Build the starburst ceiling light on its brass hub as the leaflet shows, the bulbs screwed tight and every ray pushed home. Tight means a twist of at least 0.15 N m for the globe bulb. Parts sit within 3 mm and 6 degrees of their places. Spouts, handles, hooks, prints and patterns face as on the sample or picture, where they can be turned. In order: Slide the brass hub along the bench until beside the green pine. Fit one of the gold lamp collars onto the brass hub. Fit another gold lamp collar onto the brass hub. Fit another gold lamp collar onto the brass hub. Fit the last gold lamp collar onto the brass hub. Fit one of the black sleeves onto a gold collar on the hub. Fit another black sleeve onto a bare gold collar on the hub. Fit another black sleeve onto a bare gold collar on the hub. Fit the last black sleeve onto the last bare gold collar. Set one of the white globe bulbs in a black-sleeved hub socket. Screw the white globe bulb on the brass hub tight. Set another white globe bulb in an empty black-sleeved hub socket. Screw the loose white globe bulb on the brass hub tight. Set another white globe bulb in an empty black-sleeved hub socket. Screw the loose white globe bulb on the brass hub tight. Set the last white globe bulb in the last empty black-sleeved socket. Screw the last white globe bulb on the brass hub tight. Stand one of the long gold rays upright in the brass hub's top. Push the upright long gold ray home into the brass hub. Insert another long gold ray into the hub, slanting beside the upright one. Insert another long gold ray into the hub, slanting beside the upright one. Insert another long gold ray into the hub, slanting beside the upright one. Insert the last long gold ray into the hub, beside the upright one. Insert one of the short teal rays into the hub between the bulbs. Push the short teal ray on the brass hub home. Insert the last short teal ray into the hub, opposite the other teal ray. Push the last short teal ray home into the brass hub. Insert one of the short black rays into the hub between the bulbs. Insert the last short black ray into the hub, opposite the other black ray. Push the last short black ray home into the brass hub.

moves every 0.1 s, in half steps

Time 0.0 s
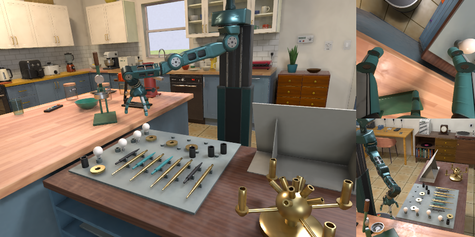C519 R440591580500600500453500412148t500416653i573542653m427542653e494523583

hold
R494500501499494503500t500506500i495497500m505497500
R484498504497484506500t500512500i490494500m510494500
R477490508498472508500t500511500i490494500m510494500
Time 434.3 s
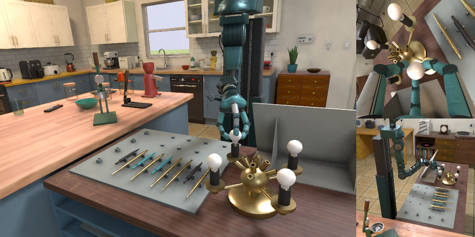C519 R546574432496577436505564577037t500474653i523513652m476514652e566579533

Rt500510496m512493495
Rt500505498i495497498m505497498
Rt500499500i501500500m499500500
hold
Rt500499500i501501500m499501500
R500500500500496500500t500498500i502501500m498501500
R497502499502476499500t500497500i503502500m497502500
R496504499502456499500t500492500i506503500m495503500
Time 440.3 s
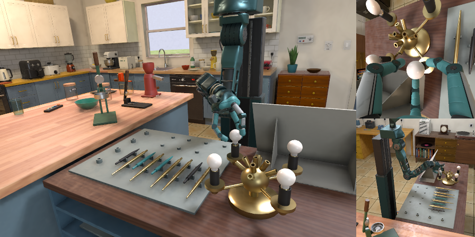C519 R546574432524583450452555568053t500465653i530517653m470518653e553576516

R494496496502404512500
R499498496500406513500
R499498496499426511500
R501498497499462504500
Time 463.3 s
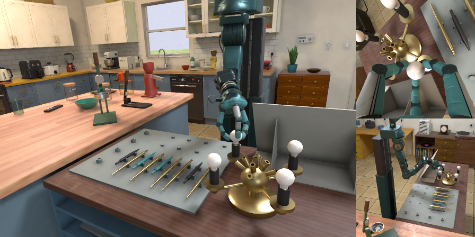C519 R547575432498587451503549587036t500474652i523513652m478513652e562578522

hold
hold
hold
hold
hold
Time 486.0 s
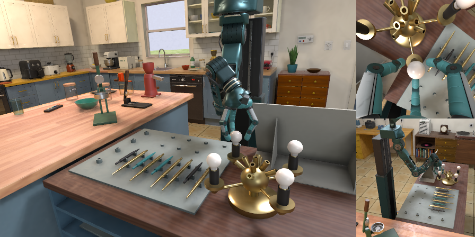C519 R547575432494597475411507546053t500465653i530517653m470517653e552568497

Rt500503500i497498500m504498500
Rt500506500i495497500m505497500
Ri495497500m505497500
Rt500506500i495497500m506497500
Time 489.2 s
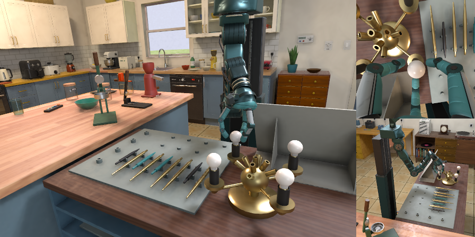C519 R548575432483597482462511592053t500465652i530517652m470517652e558571501

R496502499497410490500
R496500499499408490500
R496500499499414490500
R497498499499446492500
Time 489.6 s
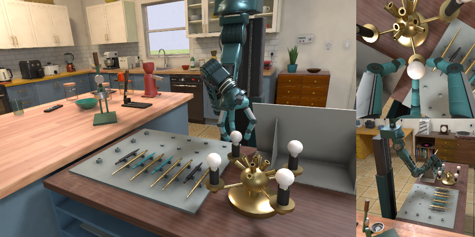C519 R547576432504597475415516550054t500465653i531518652m470518652e548567498

R500498500
hold
R503500501500500500500
hold
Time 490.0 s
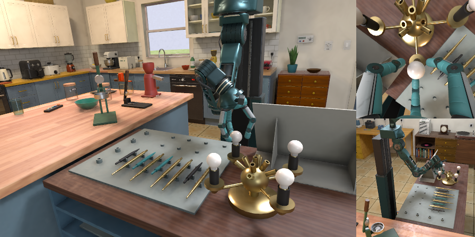C519 R547575432510597476408518535054t500465653i531518652m470518652e547566496

hold
Rt500503500i498499500m502499500
Rt500505500i496498500m504498500
Rt500505500
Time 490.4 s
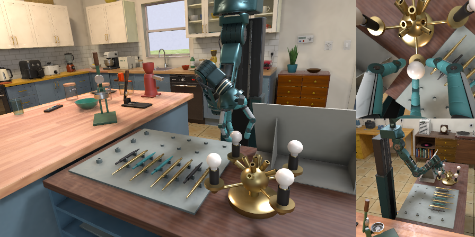C519 R547576432510597476408519535049t500468653i529517652m471517652e547566496

Rt500505500i496498500m504498500
Rt500505500i497498500m504498500
Rt500505500i497498500m504498500
Rt500505500i497498500m504498500
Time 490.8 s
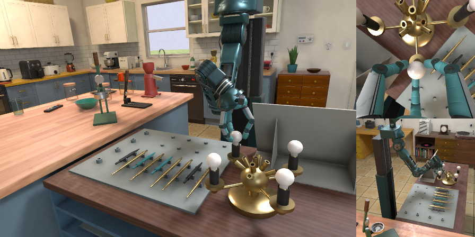C519 R547576432510597476408519535039t500474653i525515652m475514652e547566496

R500500500500508500500t500501500i499500500m499500500
R502500499500546500500t500504498i496497498m505497498
R504502501500588500500t500509496i490494496m511494495
R504500501500610500500t500510496i489494496m513493495
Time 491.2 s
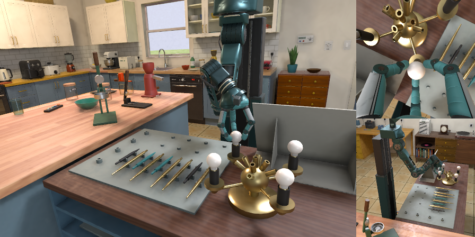C519 R547576432502597475424518563037t500475652i524514652m476514652e551570501

R504500501500614500500t500510496i489494496
R504500499501616502500t500511496i487493495m513492495
R504498499499608503500
R504498499498570501500
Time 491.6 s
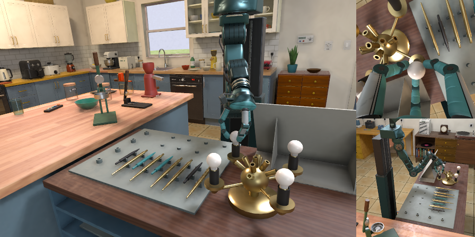C519 R547576431483597481494518598036t500475652i524514652m477513652e562572503

R503498501
hold
hold
Rt500505498i494496498m507496498
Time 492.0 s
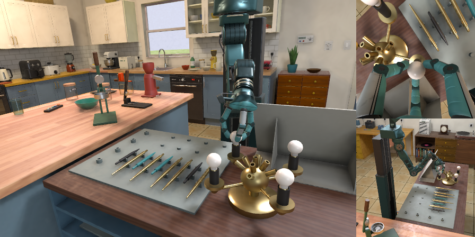C519 R547576431481597483505519598036t500475652i524514652m477513652e564572503

Rt500501500i500500501m501500500
Rt500499500i501500500m499500500
Rt500499500i501501500m499501500
Rt500498499i502501499m498501499
R500500500500492500500t500498499i502501499m498501499
R499500503500454500500t500492500i506503500m495503500
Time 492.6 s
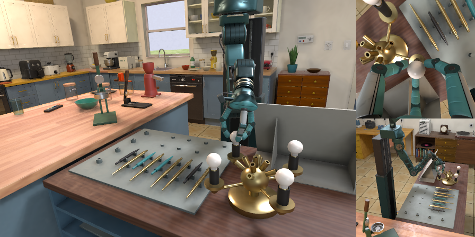C519 R548576432481597482503519598042t500472652i526515652m475515652e564572503

R497502503500412500500
R495502504500390500500i502501500
R494500502500384500500
R494498500499384498500
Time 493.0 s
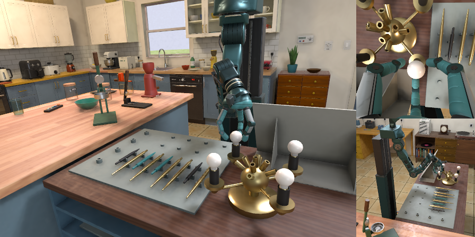C519 R547576432496597475438518576053t500465653i530517652m471517652e554571503

R495498497499392498500
R497498497499430498500
Ri500500501
R501500502502496499500
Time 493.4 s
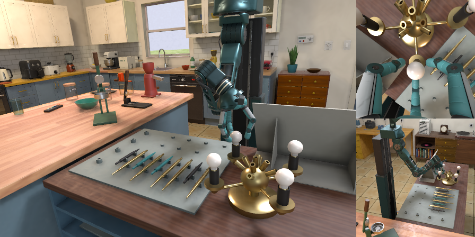C519 R547576432510596475408519535053t500465653i530517652m470517652e547567497

hold
hold
Rt500503500i497498500m502499500
Rt500505500i495497500m504498500
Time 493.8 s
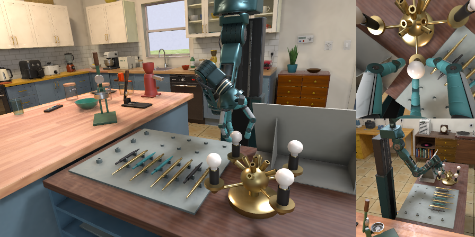C519 R547576432510597476408518535052t500466653i530517653m471517652e547566497

Rt500505500i495497500
Rt500505500i495497500m504498500
Rt500505500i495497500m504498500
Rt500505500i495497500m504498500
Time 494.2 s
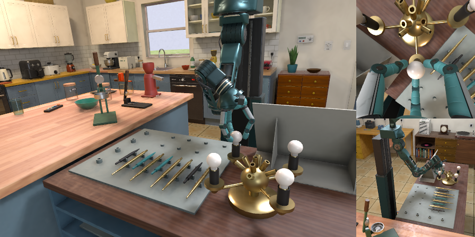C519 R547576432510597476408518535040t500472653i524514653m475514652e547566496

Rt500505500i499500499m504498500
R500500500500508500500t500503499i494497498m504498499
R502500499500546500500t500507497i489494495m509495496
R504502501500588500500t500508496i487493495m510494495
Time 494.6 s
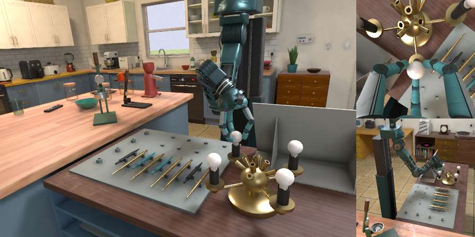C519 R547576432507597476414518547037t500474653i523513653m476514653e549568498

R506500500500610500500
R506500500500614500500t500508497m510494496
R506500500500616500500t500509496i487492494m511494495
R504500501499610503500t500510496i485491493m513493494
